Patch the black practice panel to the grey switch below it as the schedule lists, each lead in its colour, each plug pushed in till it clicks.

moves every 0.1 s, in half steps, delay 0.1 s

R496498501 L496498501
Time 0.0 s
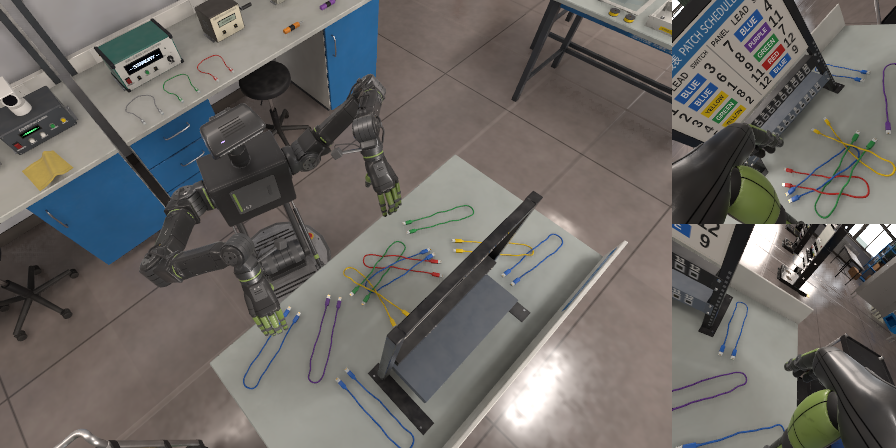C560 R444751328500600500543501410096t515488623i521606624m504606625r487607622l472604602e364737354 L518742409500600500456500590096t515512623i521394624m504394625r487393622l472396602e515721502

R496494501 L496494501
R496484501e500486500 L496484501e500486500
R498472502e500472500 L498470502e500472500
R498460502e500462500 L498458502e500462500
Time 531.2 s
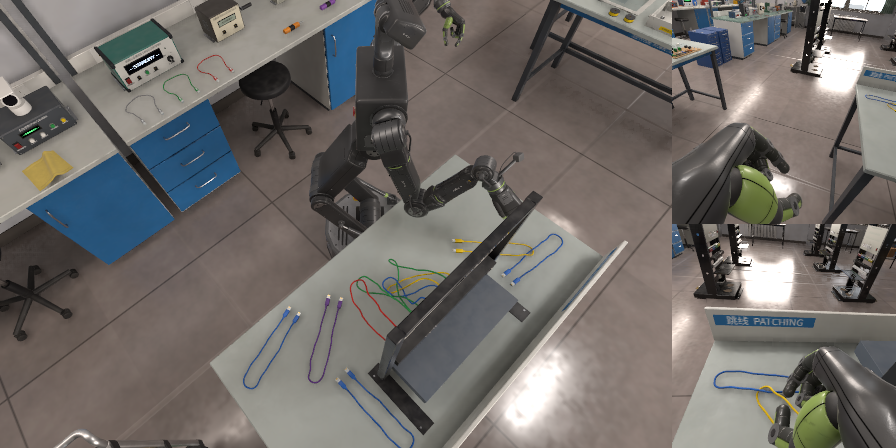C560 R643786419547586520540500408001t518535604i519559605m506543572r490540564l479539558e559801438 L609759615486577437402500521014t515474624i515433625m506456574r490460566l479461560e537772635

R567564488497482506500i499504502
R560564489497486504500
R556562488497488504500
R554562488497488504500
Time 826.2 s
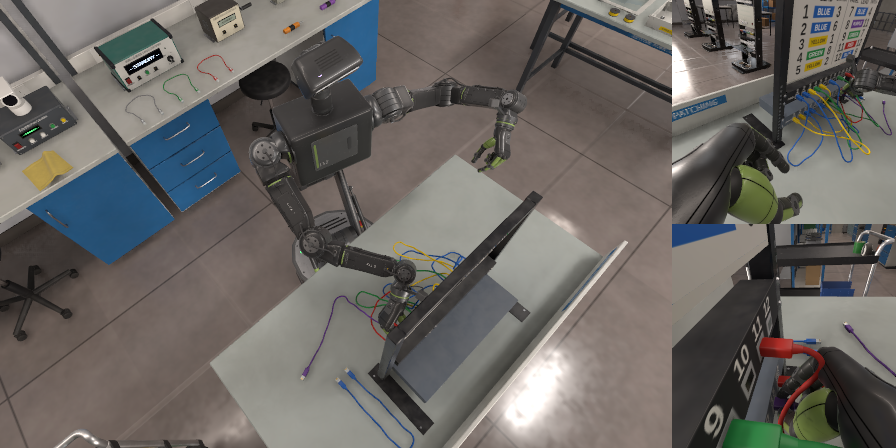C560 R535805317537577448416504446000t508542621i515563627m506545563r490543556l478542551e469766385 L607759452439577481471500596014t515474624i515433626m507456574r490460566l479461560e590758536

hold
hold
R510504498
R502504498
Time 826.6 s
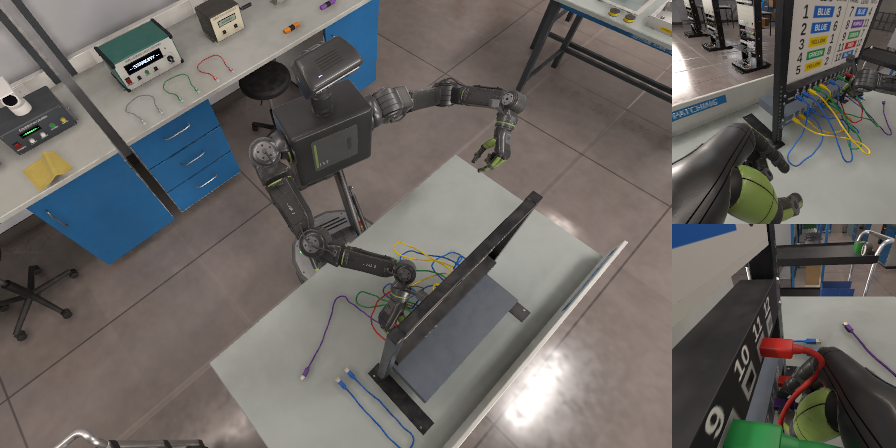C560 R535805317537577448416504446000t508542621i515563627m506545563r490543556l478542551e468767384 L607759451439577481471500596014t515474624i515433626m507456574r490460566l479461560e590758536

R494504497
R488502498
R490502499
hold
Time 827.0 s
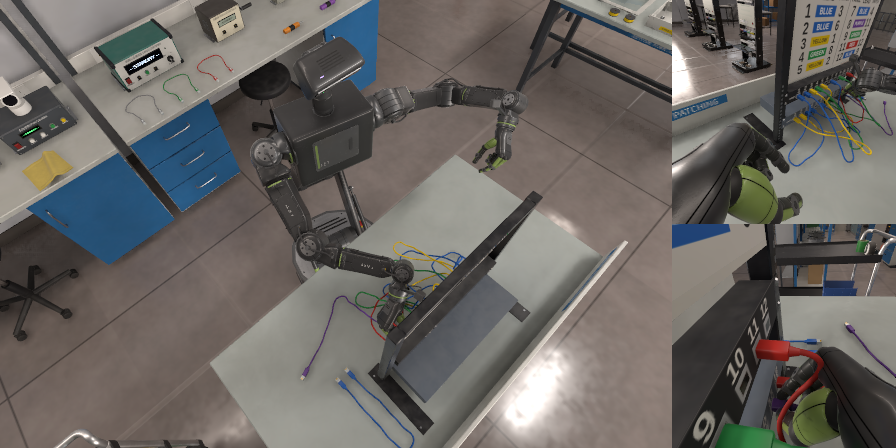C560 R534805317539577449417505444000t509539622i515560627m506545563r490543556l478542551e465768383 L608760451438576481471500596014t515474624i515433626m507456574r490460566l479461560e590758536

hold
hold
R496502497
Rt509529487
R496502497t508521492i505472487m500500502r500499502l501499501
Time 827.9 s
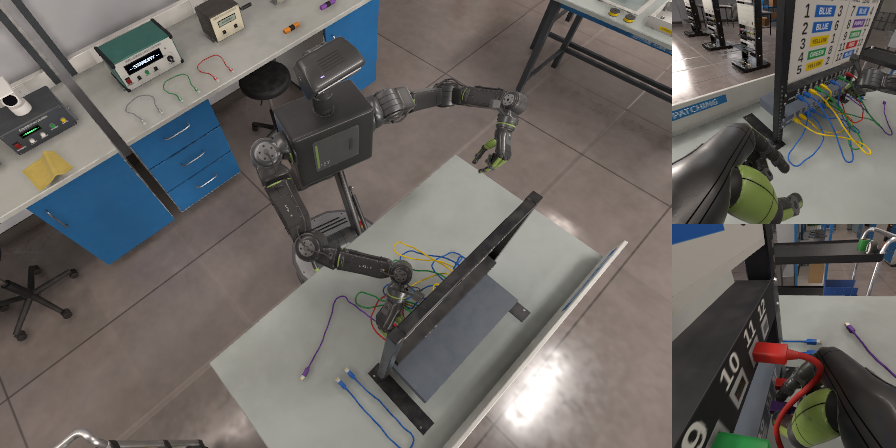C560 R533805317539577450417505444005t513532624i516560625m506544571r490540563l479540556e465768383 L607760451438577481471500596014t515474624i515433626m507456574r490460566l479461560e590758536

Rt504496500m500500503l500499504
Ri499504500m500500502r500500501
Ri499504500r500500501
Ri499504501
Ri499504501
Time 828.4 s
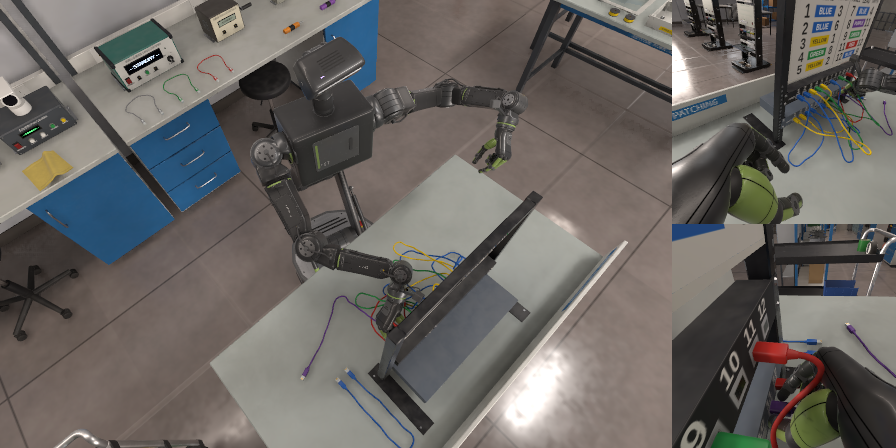C560 R533805317539577450417505444008t515530624i515562624m506544574r490540566l479539560e465768383 L607760451438577481471500596014t515474624i515433626m507456574r490460566l479461560e590758536

Rt503498501i499505501
hold
hold
R496494501t503498501i499504501
R493486505t503493500i499509501
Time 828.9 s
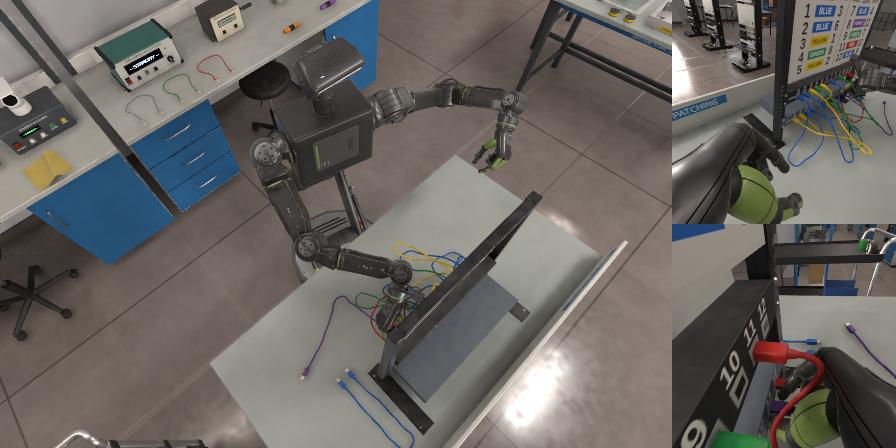C560 R533805317539577450418505444009t515530625i515563625m506544574r490540566l479539560e464768383 L607760451438577481471500596014t515474624i515433626m507456574r490460566l479461560e590758536

R484474512i499509501
R474464524498498500500t501495500i499508501
R459458540498492502500i500502500e444510481
R449456553496488501500i500497499e432512480
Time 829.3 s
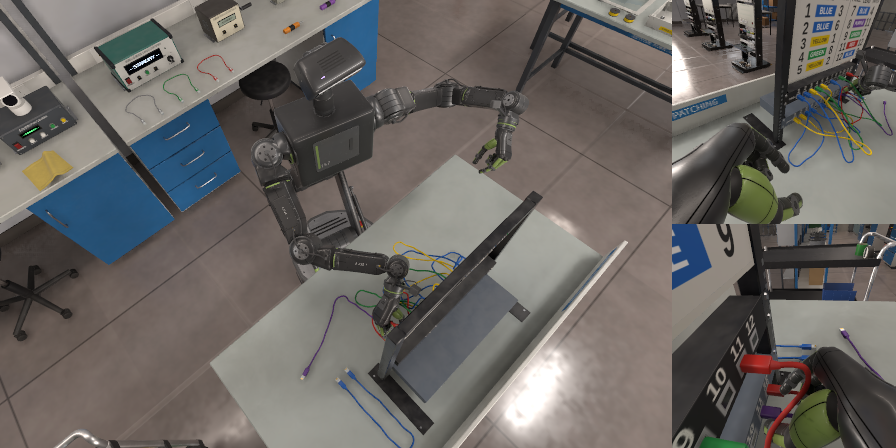C560 R529798322540577450419504441021t517522625i514572626m506544574r490540566l479539560e457770380 L608760451438577481471500596014t515474624i515433626m507456574r490460566l479461560e590758536

R445458558496486501500t500501500i501495499e430512483
R445462556498486502500t499503500e437510488
R457472542498490502500e455504493
R473484528498494502500t499503499
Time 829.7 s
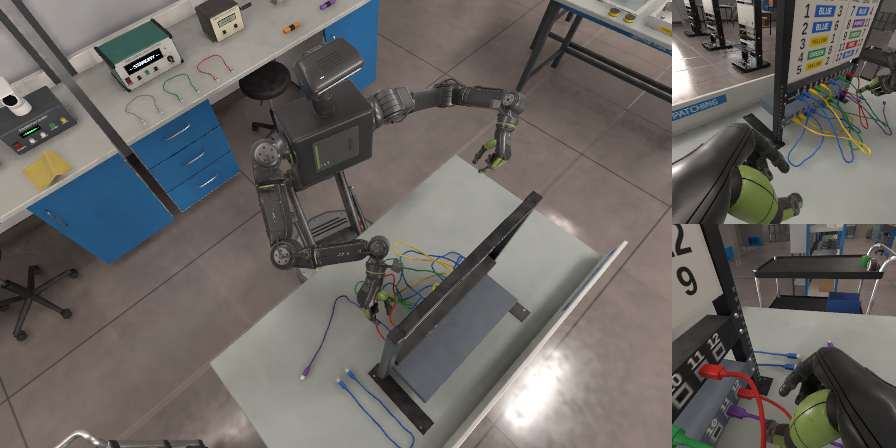C560 R518791334543576451425501434017t516524625i515568625m506544574r490540566l479539560e443772377 L607760451438577481471500596014t515474624i515433626m507456574r490460566l479461560e590758536

R488492514500496502500
hold
hold
hold
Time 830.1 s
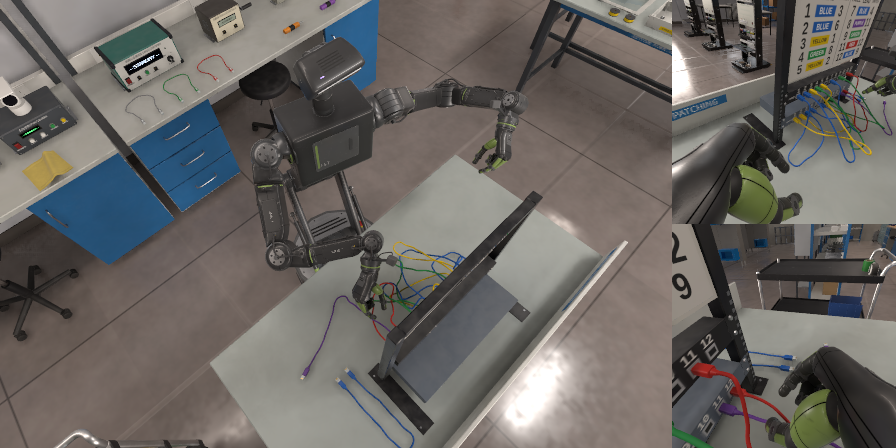C560 R517790335544576452426500433015t515526624i515568625m507544574r490540566l479539560e441772377 L608760451438577481471500596014t515474624i515433626m507456574r490460566l479461560e590758536

hold
hold
hold
hold
R491488507
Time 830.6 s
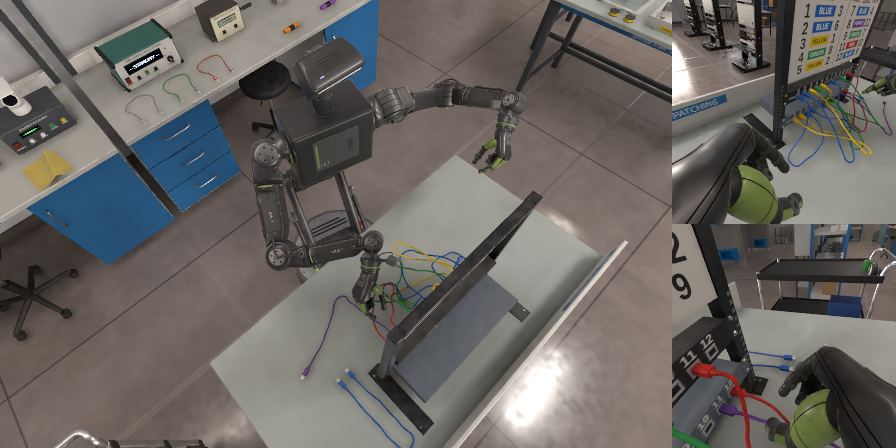C560 R517790335544576452426500433015t515526624i515568625m507544574r490540566l479539560e441772377 L607760451438577481471500596014t515474624i515433626m507456574r490460566l479461560e590758536

R486476514
R481466517
R479464521
R484460524500498498500e487442468
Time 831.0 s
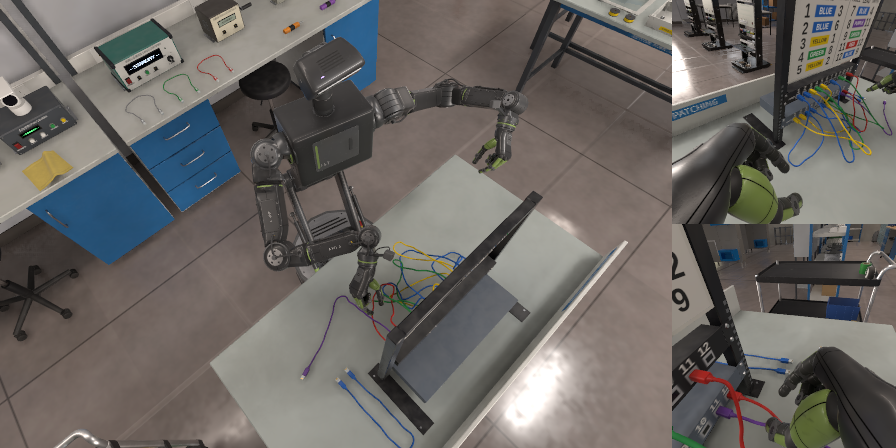C560 R514784339544576452426500433015t515526624i515568625m506544574r490540566l479539560e439771376 L607760451438577481471500596014t515474624i515433626m507456574r490460566l479461560e590758536

R483464520500500500500e481398449
R478468513e484408459
R480478511e489436476
hold
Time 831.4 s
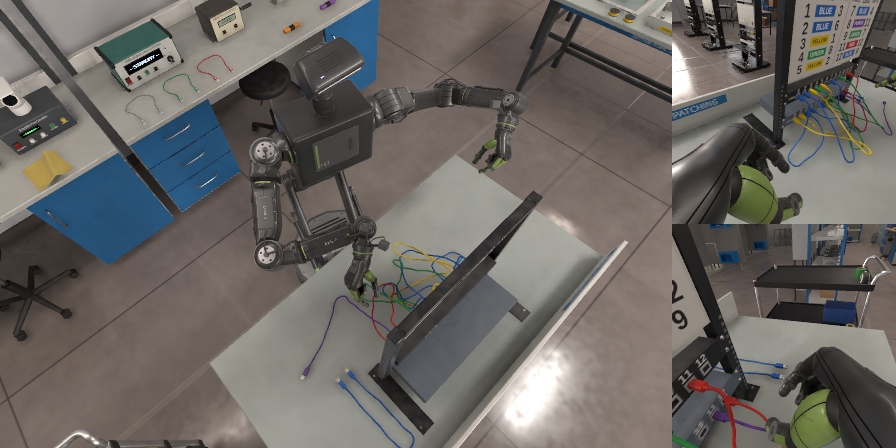C560 R511778343544576452426500433015t515526624i515568625m506544574r490540566l479539560e436753368 L607760451438577481471500596014t515474624i515433626m507456574r490460566l479461560e590758536

R495494503
hold
hold
R498498500 B500498500
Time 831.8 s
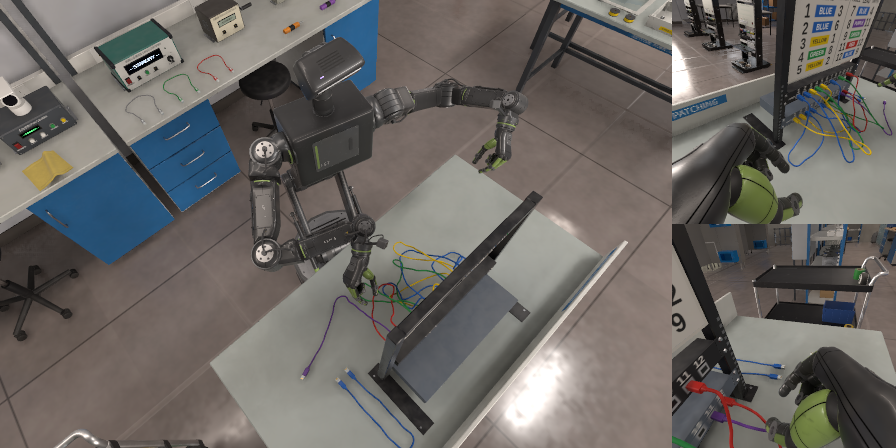C560 R510777343543576452426500433015t515526624i515568625m506544574r490540566l479539560e436752368 L607760451438577481471500596014t515474624i515433626m507456574r490460566l479461560e590758536

B501493500
B502484500
B503475500
B504466500
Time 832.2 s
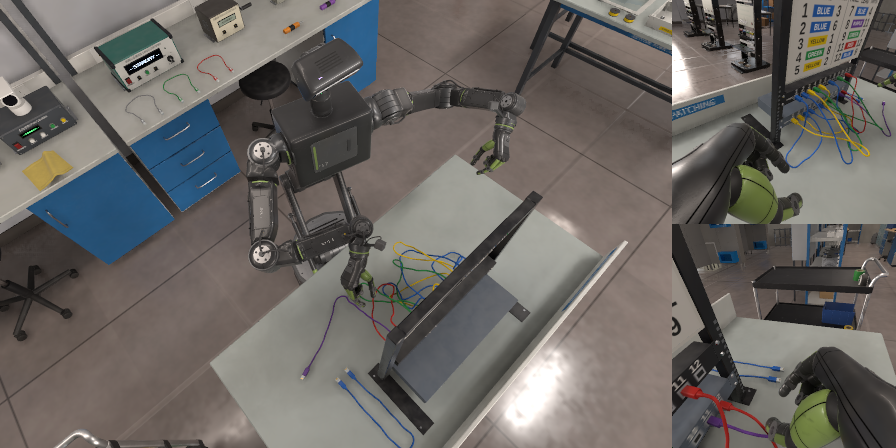C560 R506777340543576452426500433015t515526624i515567625m506544574r490540566l479539560e430752364 L603760448438576481471500596014t515474624i515433626m507456574r490460566l479461560e585758533

B505458499
B506451499
B506445499
B507440500
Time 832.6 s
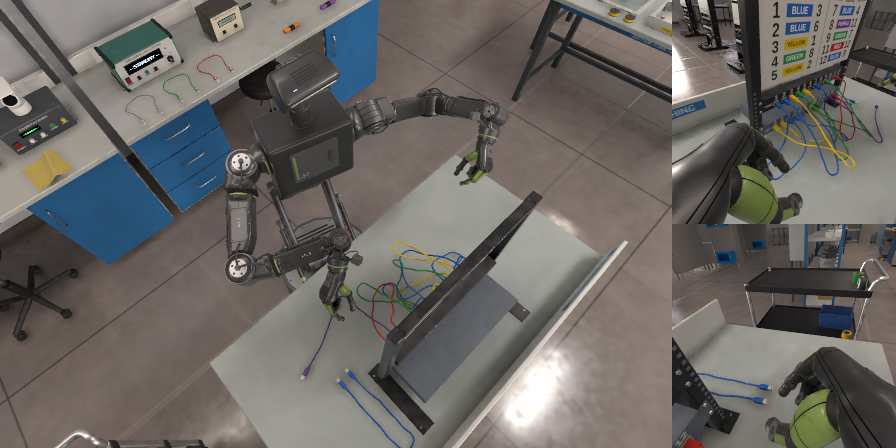C560 R488777328543576452426500433015t515526624i515568625m507544574r490540566l479539560e412752353 L585760436438577482471500596014t515474624i515433626m507456574r490460566l479461560e568758521

B507436500
B508433499
B508431499
B508430499
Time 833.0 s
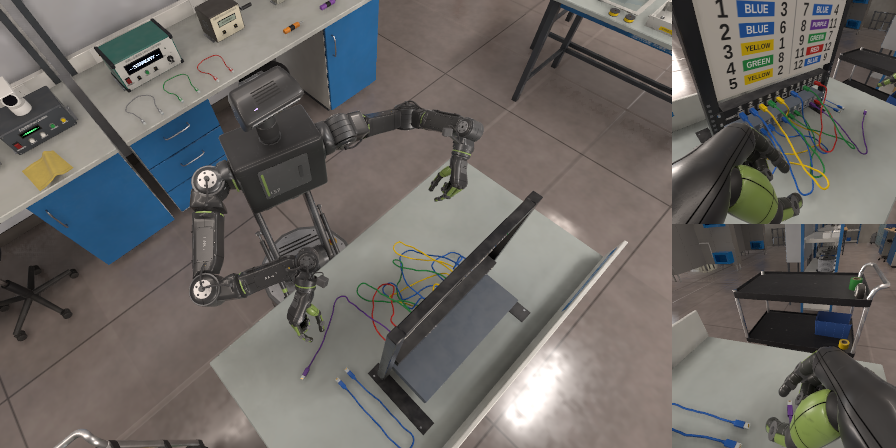C560 R463777312543576452426500433015t515526624i515568625m506544574r490540566l479539560e388752337 L561760420438577482471500596014t515474624i515433626m507456574r490460566l479461560e543758505

B508431499
B508433499
B507436500
B507440500
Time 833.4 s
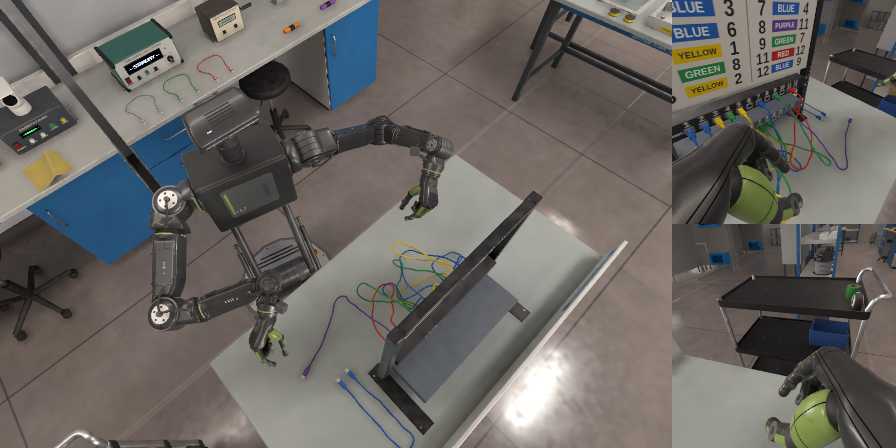C560 R438777296543576452426500433015t515526624i515568625m506544574r490540566l479539560e364752322 L536760403438577482472500596014t515474624i515433626m507456574r490460566l479461560e519758489

B507446500
B506452499
B504459499
B504467500
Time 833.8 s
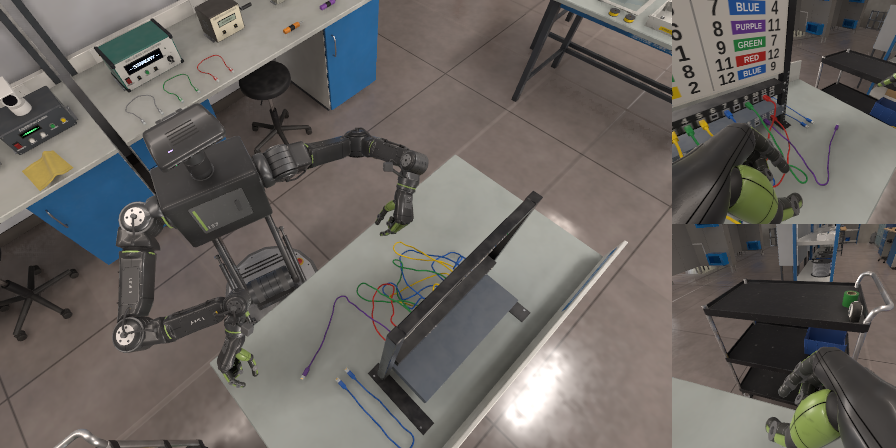C560 R420778284543576452426500433015t515526624i515568625m506544574r490540566l479539560e346752310 L517760391438577482472500596014t515474624i515433626m507456574r490460566l479461560e501758477

B503476500
B502484500
hold
hold
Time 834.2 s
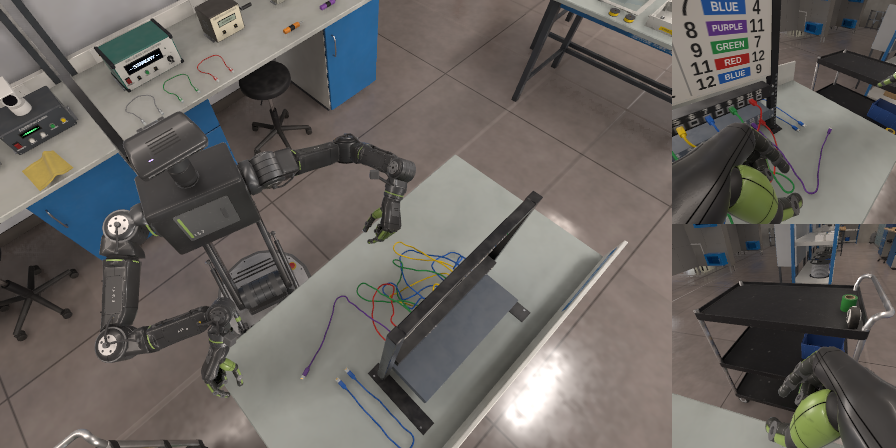C560 R413777280543576452426500433015t515526624i515568625m506544574r490540566l479539560e339752306 L511759387439577482472500596014t515474624i515433626m507456574r490460566l479461560e495758473

hold
hold
hold
hold
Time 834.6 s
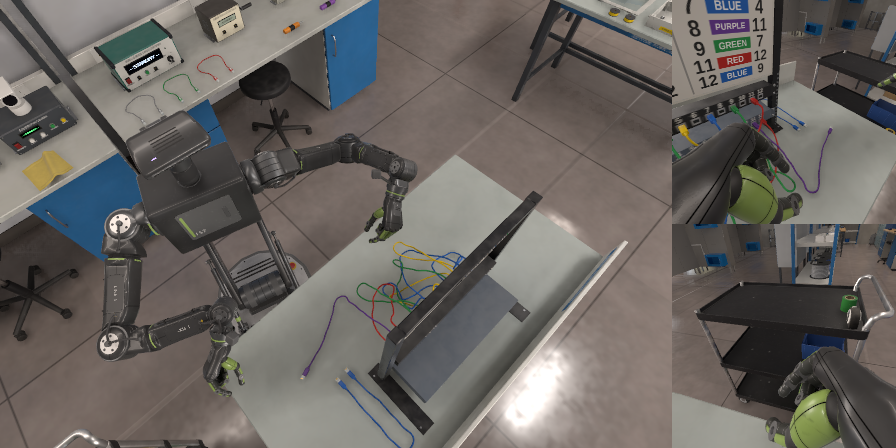C560 R414777280543576452426500433015t515526624i515568625m507544574r490540566l479539560e339752306 L512760388438576482472500596014t515474624i515433626m507456574r490460566l479461560e495758473

hold
hold
hold
R488496502500494500500 L495506493500496500500
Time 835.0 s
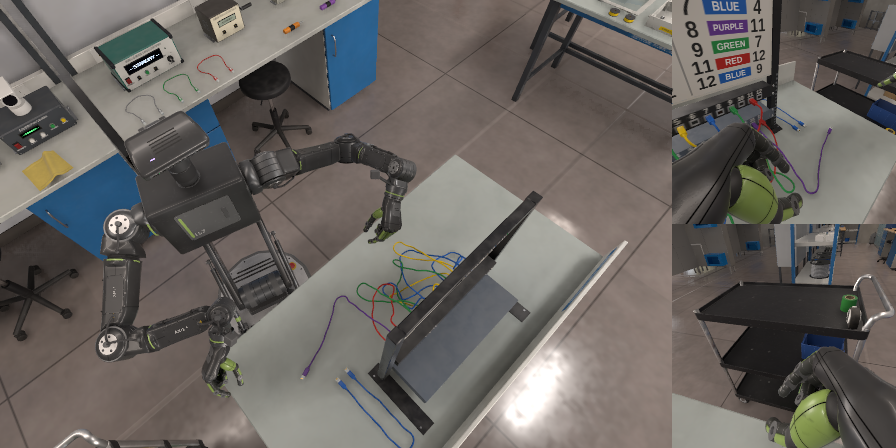C560 R414777280543576452426500433015t515526624i515568625m506544574r490540566l479539560e339752306 L512760387438577482472500596014t515474624i515433626m507456574r490460566l479461560e495758473

R471494504500488500500 L491518480500492500500
R447490504500480500500 L480532461500486500500
R428486505500470500500 L468542445500480500500
R418482508500466500500 L455546435498478500500
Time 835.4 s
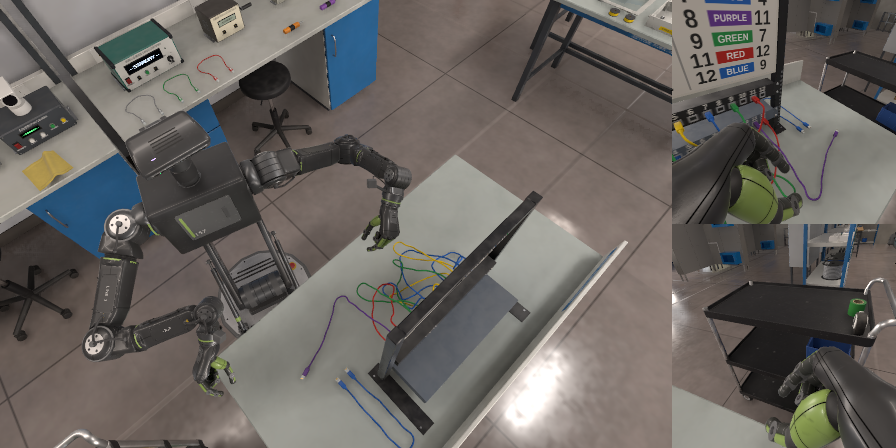C560 R405776281550577459436500423015t515526624i515567625m506544574r490540566l479539560e323751306 L509767379440576476462499593014t515474624i515433626m507456574r490460566l479461560e494760473

R416482509500464500500e362466528 L448548431498480498500
R415482511502462500500 L448548429498480498500e506490499
R415482511502462500500 L450548428498478500500
R418482510500462500500 L448548427498478500500
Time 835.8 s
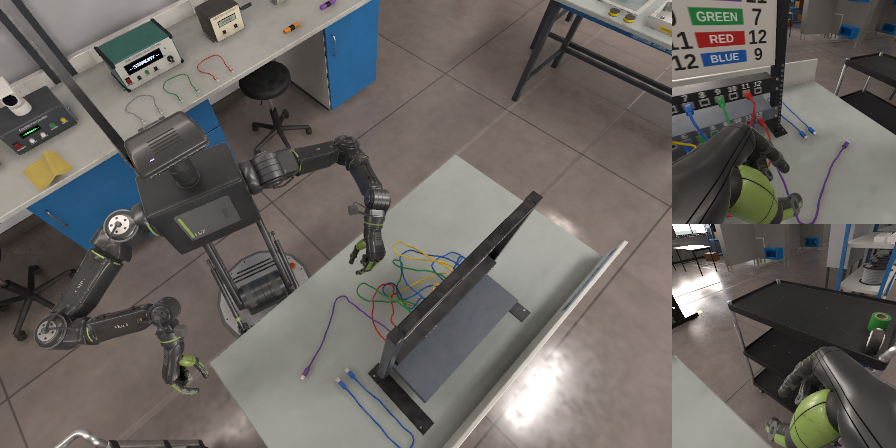C560 R387772284559577474460500408015t515526624i515567625m506544574r490540566l479539560e293743316 L498778363445577467449500586014t515474624i515433626m507456574r490460566l479461560e495759473

R420484508500462500500 L448546427498480500500
R430486508500468500500 L453534438498482500500e542444462
R444488508500474500500 L463524452498484500500e532466460
R450488507502478498500 L470520457500486500500e510534459
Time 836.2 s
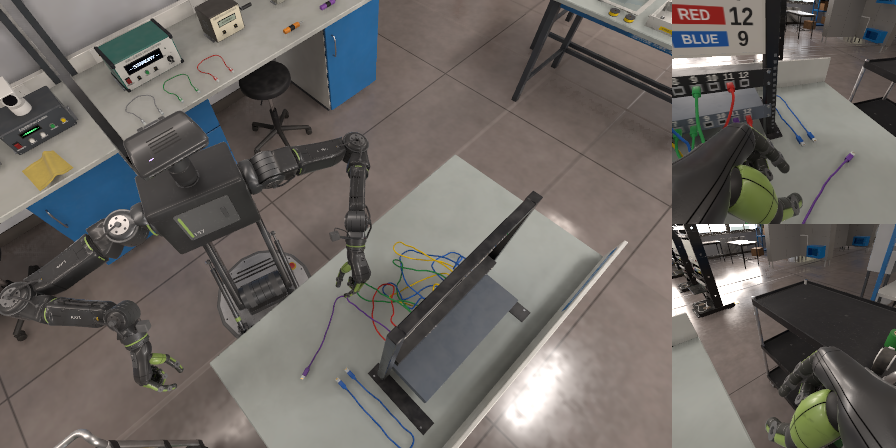C560 R372769287563577489483499402015t515526624i515567625m506544574r490540566l479539560e272734334 L489786350449577460438500579014t515474624i515433626m507456574r490460566l479461560e503750465

R445488506502474500500 L466516444500484500500e489602440
R430486508502468500500 L452508428498480500500e471636411
R424486511502464500500 L447500423498480498500e461628395
R426486509500466498500 L450496428500480498500e463596395
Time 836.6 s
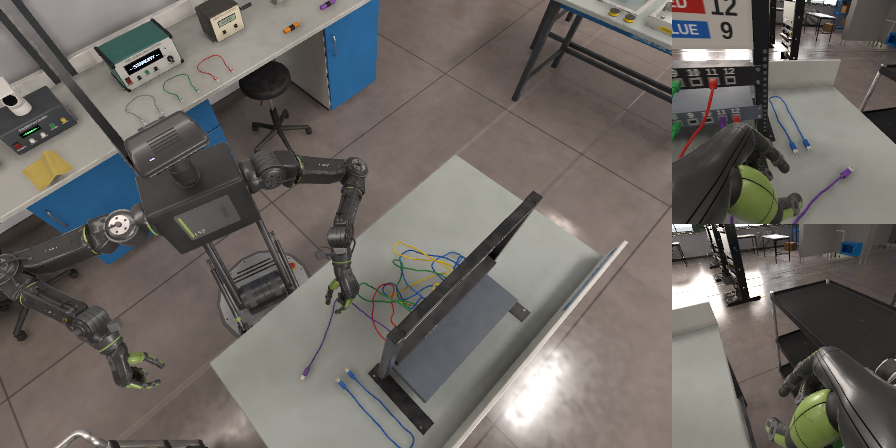C560 R359767289564577504505501400015t515526624i515567625m506544574r490540566l479539560e262726353 L480789336455577454428500570014t515474624i515433626m507456574r490460566l479461560e497774448

R432484508500468498500 L455500437500482500500
R434484508500468500500e487490549 L464512446498486500500
R436484510500466500500e488510539 L470526455498490500500
R433484512500464500500 L473540462500490500500
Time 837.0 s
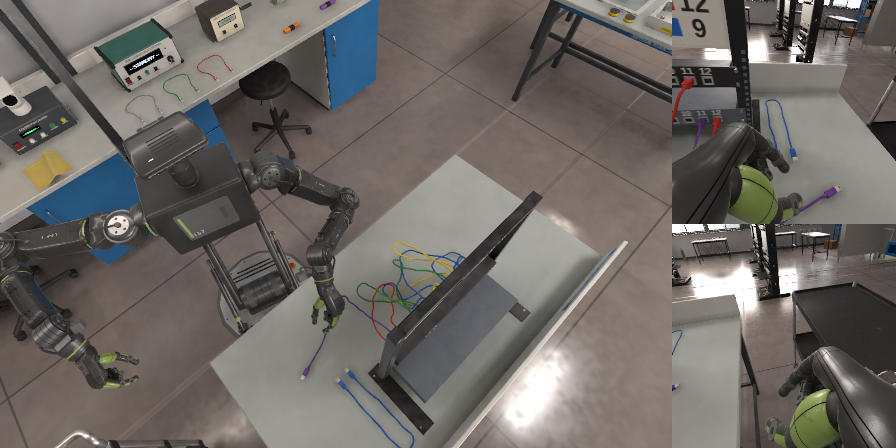C560 R343764291562577517527500404015t515526624i515567625m507544574r490540566l479539560e258724364 L471792323460576449421500562014t515474624i515433626m507456574r490460566l479461560e490787431

R427482513500462500500 L477554466500492500500
R427482513500462498500 L478564468500492500500
R431482512500464498500 L478566468500492500500
R448486510500470500500 L475562466500492500500
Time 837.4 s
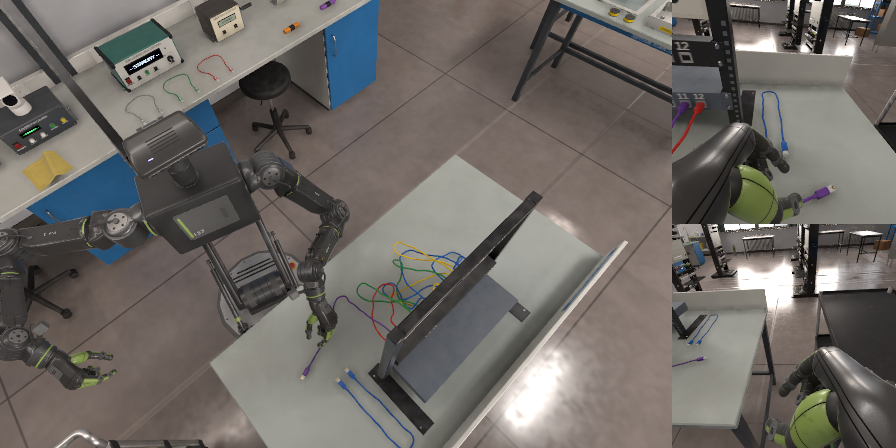C560 R327761293556576532551499414015t515526624i515567625m506544574r490540566l479539560e258726367 L466805315463577448418500557014t515474624i515433626m507456574r490460566l479461560e480794426

R467490507500480500500e502512488 L473558462498492500500e456528471
R485494504502490500500 L474550460498490500500e457524465
R495496503 L472542457500490500500
R501498504500498502500 L477528464500492500500
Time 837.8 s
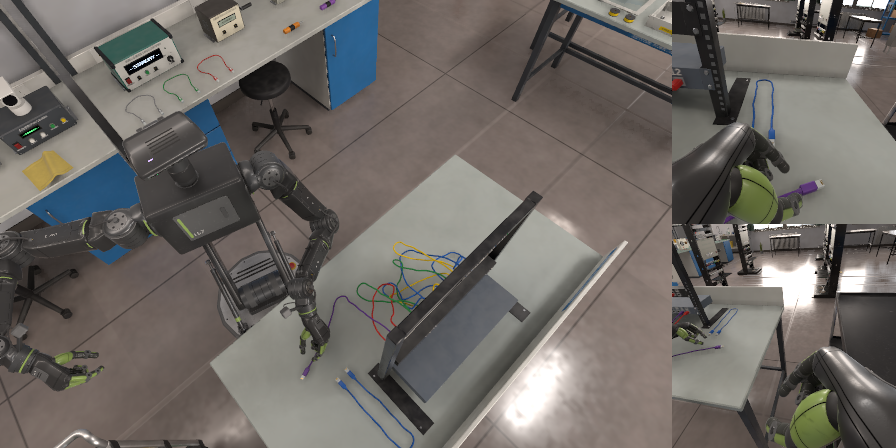C560 R322760294552576538559500419015t515526624i515567625m506544574r490540566l479539560e258728366 L460817306467577445414500551014t515474624i515433626m507456574r490460566l479461560e470799419

R502498502 L483516477498494500500
L491508491
hold
hold
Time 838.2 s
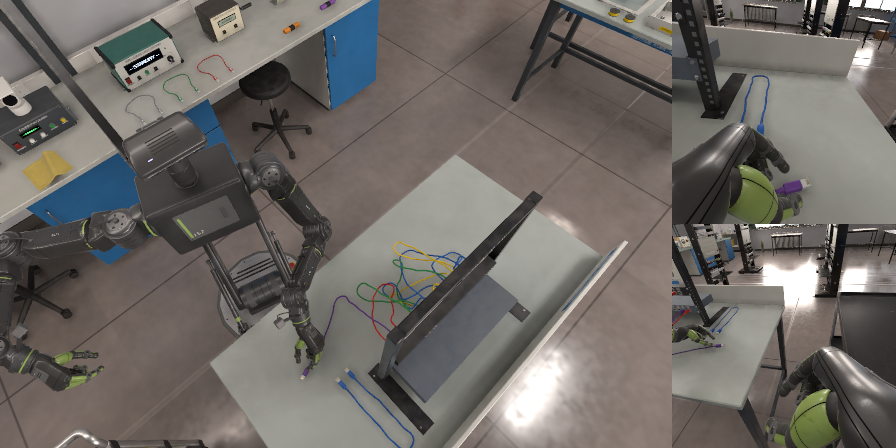C560 R322760294552577538559500419015t515526624i515567625m506544574r490540566l479539560e258728365 L457819302468576444413500549014t515474624i515433626m507456574r490460566l479461560e466801416

hold
hold
R504498503
R505496505 L503498505
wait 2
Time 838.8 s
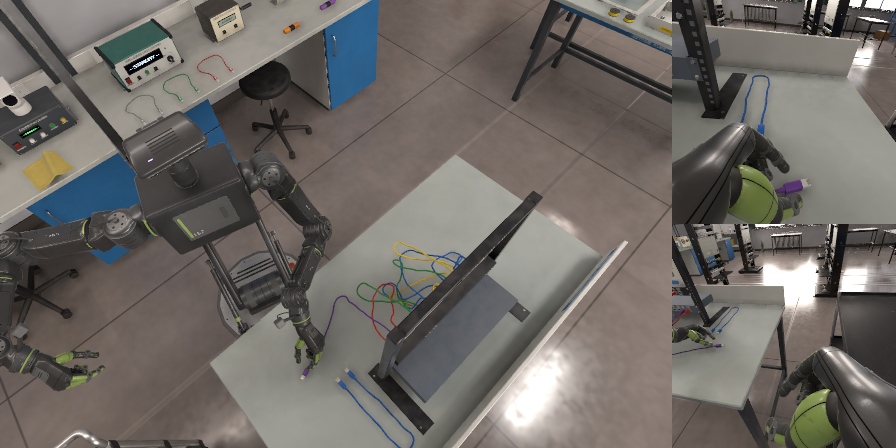C560 R323759295552577538559500419015t515526624i515567625m507544574r490540566l479539560e258728366 L458819303468576444413500549014t515474624i515433626m507456574r490460566l479461560e467801416

hold
L503508496
L503518490502500500500
L502526484
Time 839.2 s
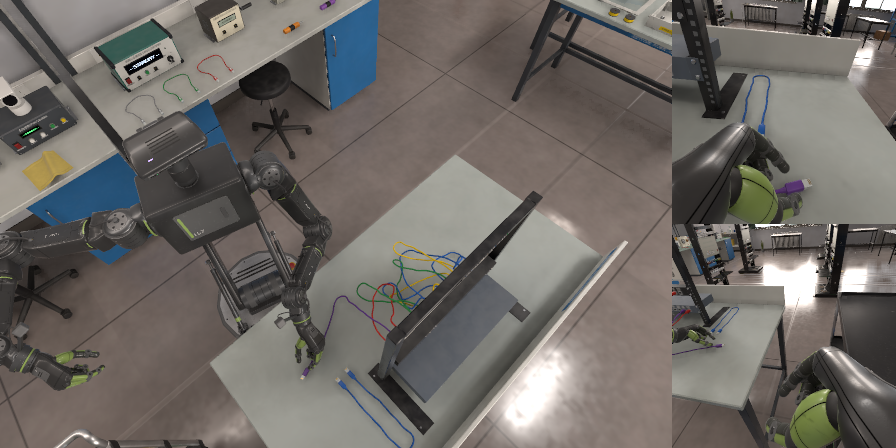C560 R323759295552577538559500419015t515526624i515567625m506544574r490540566l479539560e258728366 L458821302468577444413500549014t515474624i515433626m507456574r490460566l479461560e466801415

L503530482500502500500
L502530488
R502498502 L503524496
L502516502
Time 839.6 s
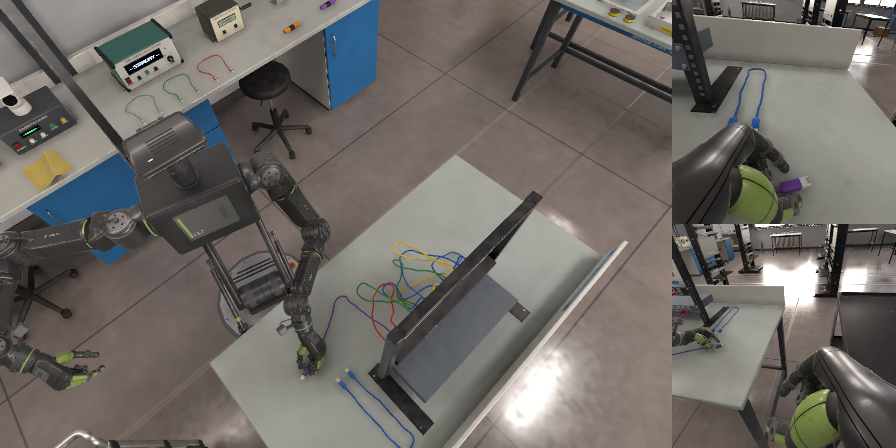C560 R323759294552577538559500419015t515526624i515567625m507544574r490540566l479539560e258728366 L458827299468577445413500550014t515474624i515433626m507456574r490460566l479461560e465801414

L502508502
hold
Lt499500500
hold
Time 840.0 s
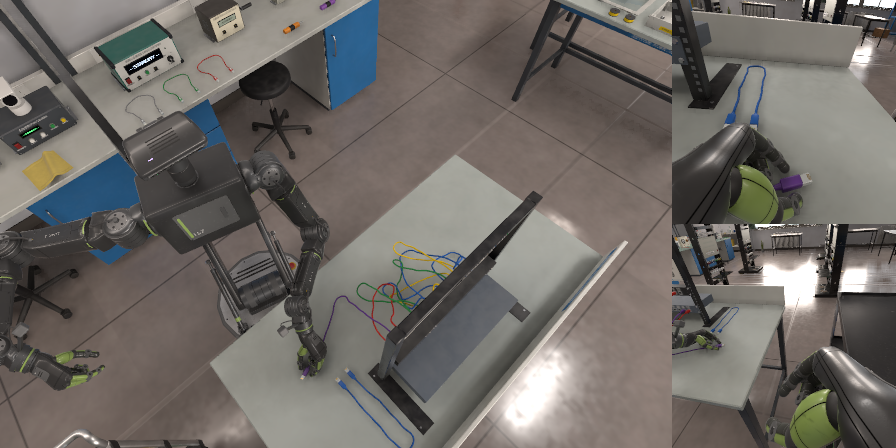C560 R323759295552577538559500419015t515526624i515567625m506544574r490540566l479539560e258728366 L458829299468577444413500550014t516474624i515433626m507456574r490460566l479461560e464801414

Lt498500500
hold
L502500502
L502496502t499495500i500506500
hold
Lt499495500i500506500
Lt500495500i501506500
Lt500495500i501506500
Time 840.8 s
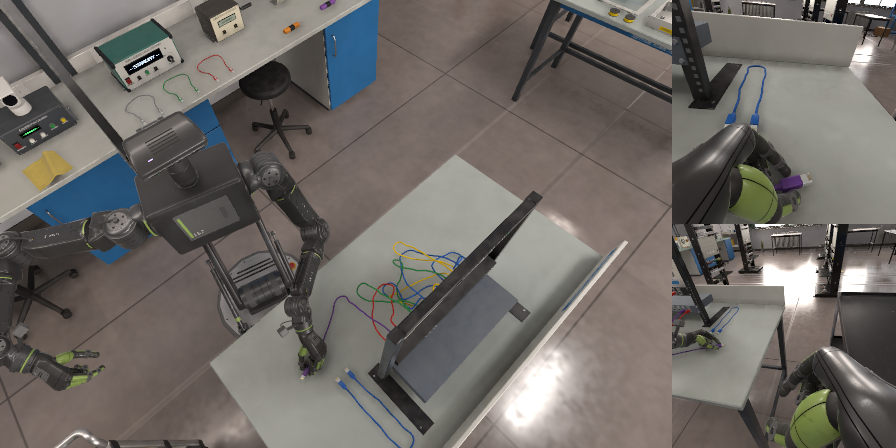C560 R323759294552577538559500419015t515526624i515567625m506544574r490540566l479539560e258728366 L458828299468577445413500550006t515469625i515439626m507456574r490460566l479461560e464801414

Lt500495500
L500498502t500497499i500504499
Lt500493498i501508497m500500497r500500498l500500498
Lr500500497
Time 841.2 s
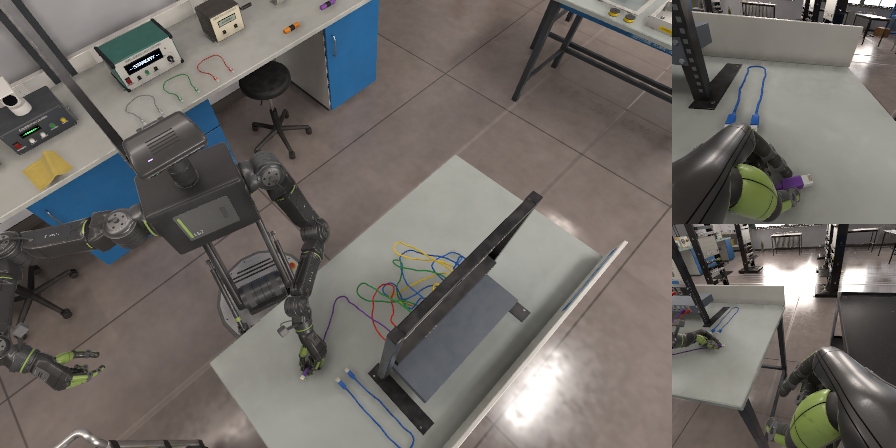C560 R323759295552577538559500419015t515526624i515567625m507544574r490540566l479539560e258728366 L458828299468577445413500550003t515467625i516441626m507456574r490460566l479461560e464801414

L500502502t501490497i502510497m500500497l500500497
L500506502m500500497r500500497
L502508502m500500497r500500497l501500498
L502510502m500500497l501499498
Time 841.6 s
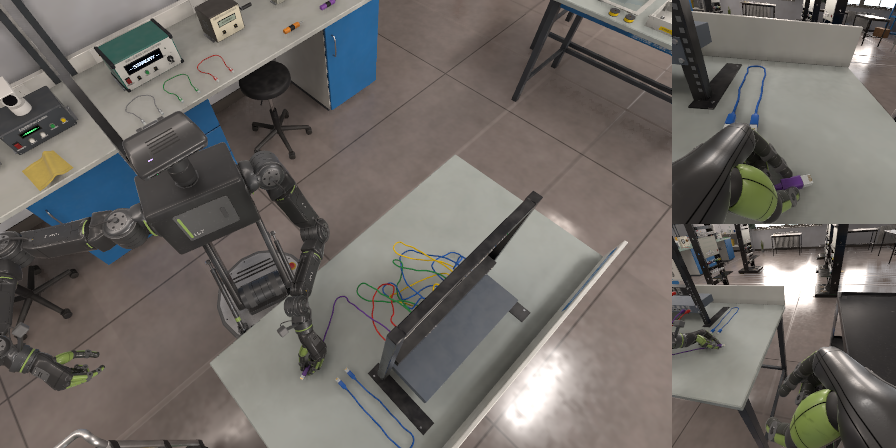C560 R323759295552577538559500419015t515526624i515567625m507544574r490540566l479539560e258728365 L458829299468577444413500550002t516466624i516442626m507456570r490460562l479461556e464802414

L502512502m500500497r500500497l500499498
hold
Lt499492498m500500497r500499498l500500498
hold
Lt498490497i501511496l500499498
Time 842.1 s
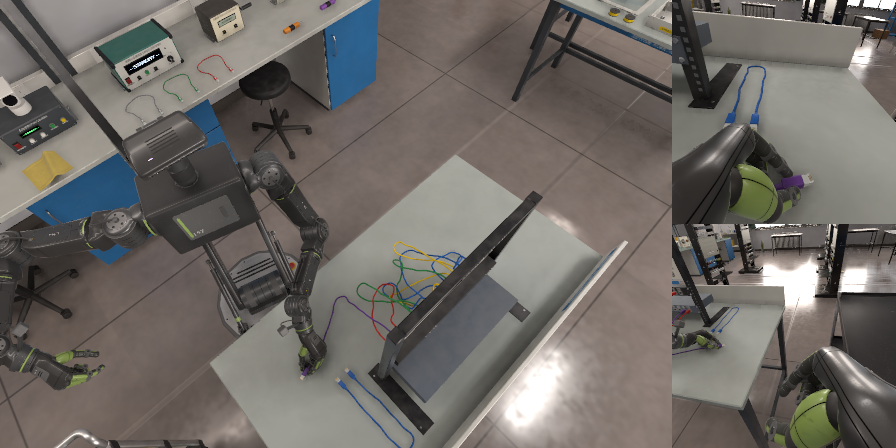C560 R323759295552577538559500419015t515526624i515567625m506544574r490540566l479539560e258728366 L458829299468576444413500550002t517466625i516442626m507456565r490459559l479460553e464802414

L502506502t499484495i502517494m500500499r499499499
L500502502t500482494i503519493m500499498
Lt500481494r500499498e505498497
L502502502l500500499
Lt500482494m500500499r500499498
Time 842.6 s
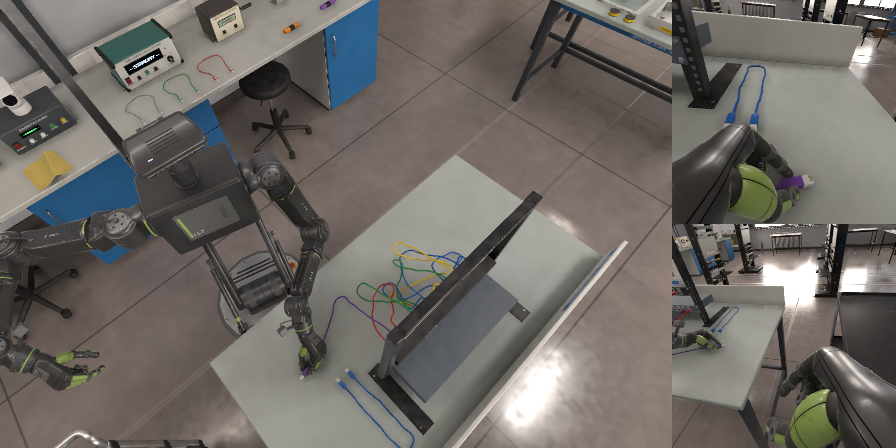C560 R323760295552577538559500419015t515526624i515567625m507544574r490540566l479539560e258728366 L458829299468577444413500550002t516466624i518442626m507455564r490458557l478459552e465801414

hold
L502498502t500485495i500516494
L502486502t500486495i500515494r500499500
L502474500t501487496
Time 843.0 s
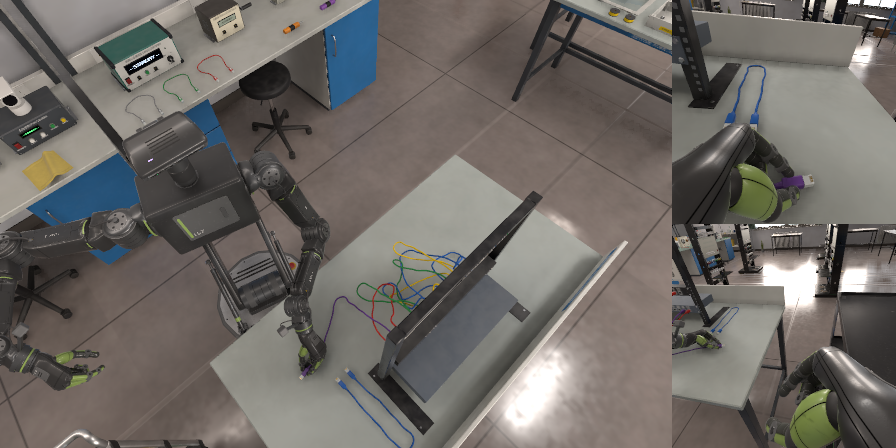C560 R323759295552577538559500419015t515526624i515567625m507544574r490540566l479539560e258728366 L458828299468577445413500550002t515465625i517442626m507455563r490458556l478459551e465801414

L502476500i502514495
hold
Lt502485495i503515494
hold
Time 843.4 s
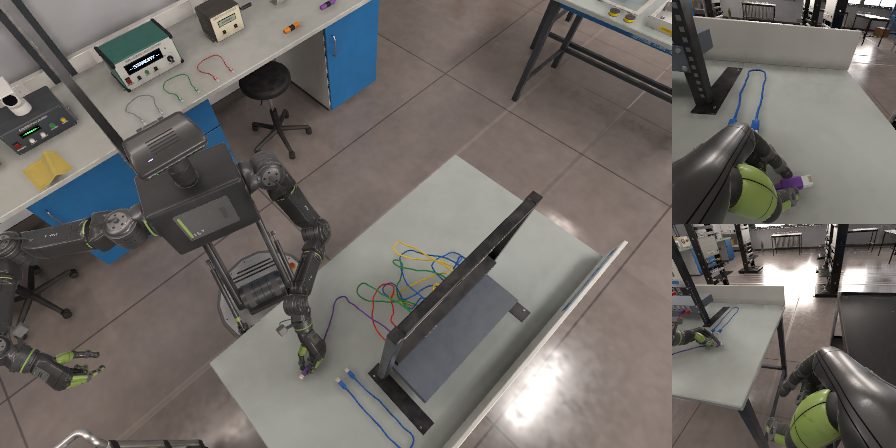C560 R323759294552577538559500419015t515526624i515567625m507544574r490540566l479539560e258728366 L458825299468577445413500550002t515466625i516443626m507455563r490457556l478459551e465801413

hold
Lt502483495i502517494
Lt502482494i502518493
L502494502i503519493
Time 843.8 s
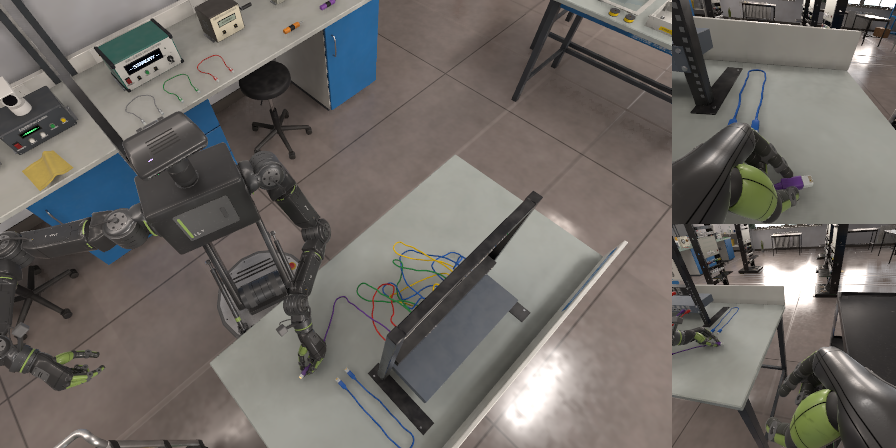C560 R323759294552577538559500419015t515526624i515567625m507544574r490540566l479539560e258728366 L458825299468577445413500550002t515466625i516442626m507455563r490457556l478459551e466801413

L502486502
L502472502500498500500t503484494i503518493
L504458503500492500500t502485495i500516494
L510450512500486500500t503486495i500515494
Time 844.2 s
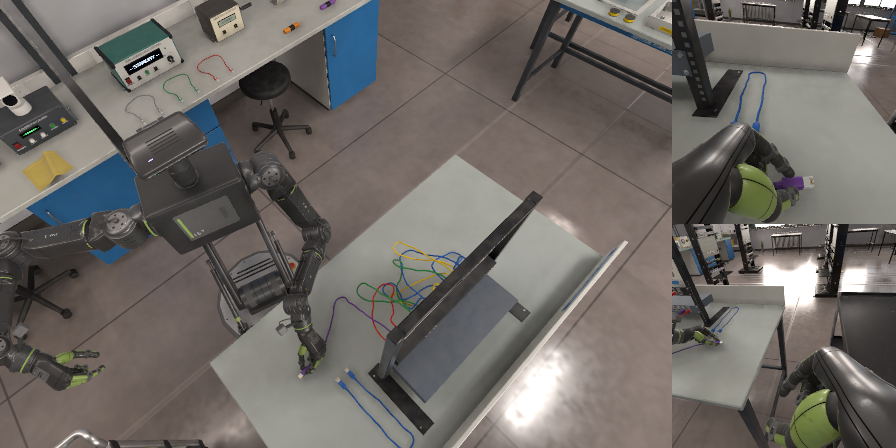C560 R323759295552577538559500419015t515526624i515567625m507544574r490540566l479539560e258728366 L459821299469577444413500549002t515466624i518443626m507455563r490457556l478459551e465801412

L522446526500478500500e498500498
L532446543500472500500e499502508
L540444559500468500500t503483495i502516494e499504518
L540438567500470500500t503481494i502518493e504502517
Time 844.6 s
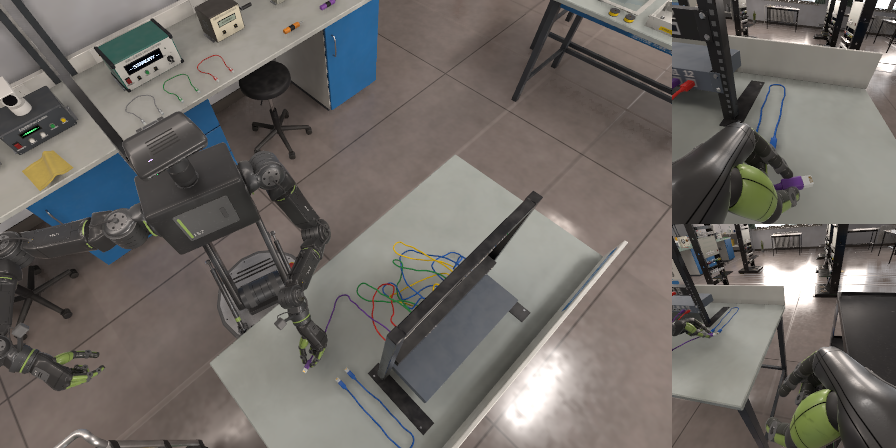C560 R323759294552577538559500419015t515526624i515567625m507544574r490540566l479539560e258728366 L464810305479577440406500533002t515466624i516443626m507455563r490457556l478459551e465801414

L541430565500472500500i503518493
L539430561500474500500
L537434560500474500500t503483494i503517493
L541448565500472500500e510496501
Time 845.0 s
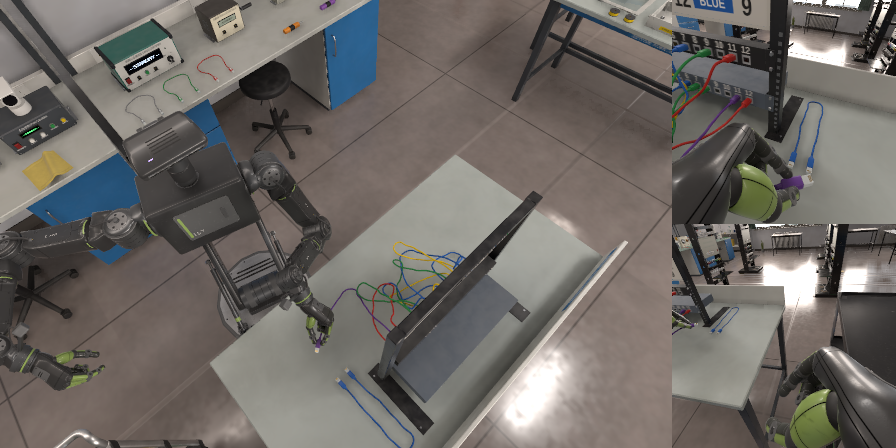C560 R323759295552577538559500419015t515526624i515567625m506544574r490540566l479539560e258728366 L473795318492577436401500513002t515466625i516443626m507455563r490457556l478459551e466801415

L548464572502468500500t502484495i502516494e512498514
L556472571502466500500e512496516
L565470564500466500500t502482494i503517493e513494508
L575470554500464500500e518492499
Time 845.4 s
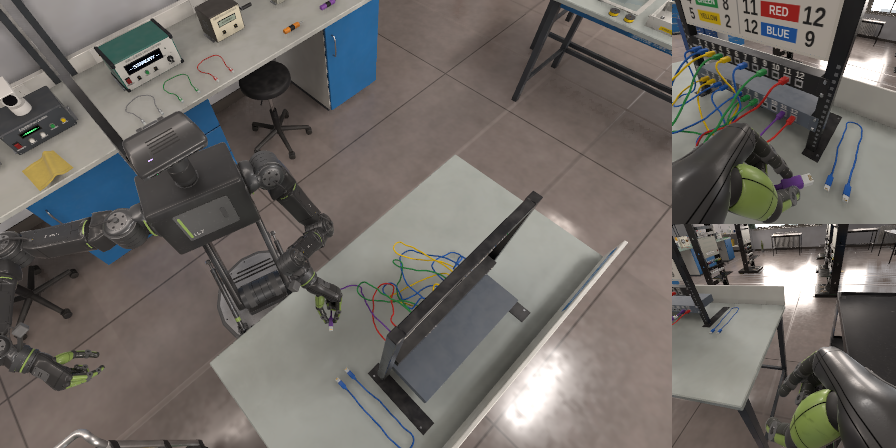C560 R323759295552577538559500419015t515526624i515567625m506544574r490540566l479539560e258728365 L484787333507577436401500489002t516466625i516443626m507455563r490457556l478459551e469800418

L584474543500464500500e523488493
L591478538500464498500e525484494
L592482536502464498500e525484494
L591478538502464500500i503518493e528480490
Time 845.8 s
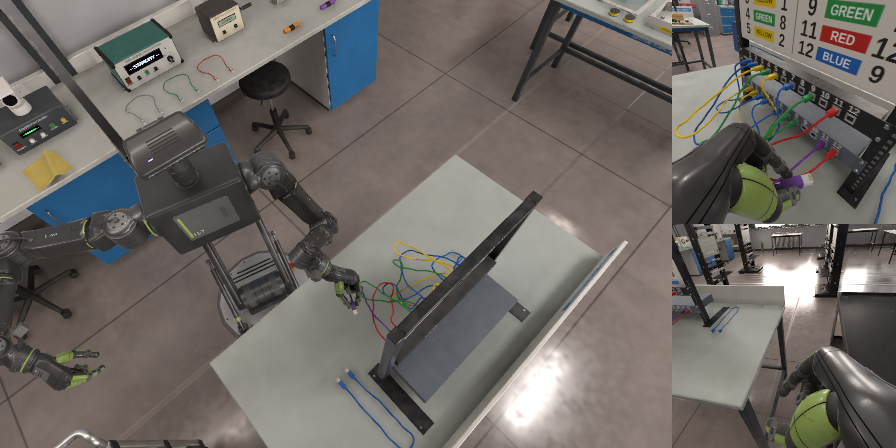C560 R323759295552577538559500419015t515526624i515567625m507544574r490540566l479539560e258728366 L503782342524577440407500464002t516466625i516443626m507455563r490457556l478459551e474797417

L589472538500466500500
L588470534500466500500
L586472531500468500500e516482472
L578478518500474498500e501488464
